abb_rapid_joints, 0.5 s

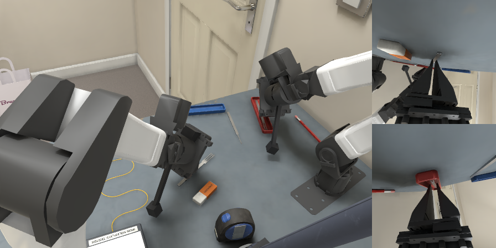R joints 4 -28 160 7 114 26, 310 -333 17, 64 -37 -68, 51 86 2, 13. L joints 56 9 132 -7 75 -15, 261 -55 13, 17 -72 -67, 97 23 0, 6. Camera -110 247 583, 60 -44 -67, -57 -82 3
T_ROB_R: MoveAbsJ [4.5,-28.4,159.8,6.9,114.4,26.5], vmax, fine, tool0;
T_ROB_R: g_MoveTo 12.8;
T_ROB_L: MoveAbsJ [55.7,9.5,131.7,-6.9,74.9,-14.6], vmax, fine, tool0;
T_ROB_L: g_MoveTo 5.7;

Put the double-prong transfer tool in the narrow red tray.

T_ROB_R: MoveAbsJ [4.5,-33.0,155.2,14.1,114.2,25.8], vmax, fine, tool0;
T_ROB_L: MoveAbsJ [53.4,10.2,115.3,7.7,70.9,-21.2], vmax, fine, tool0;
T_ROB_L: g_MoveTo 0.0;
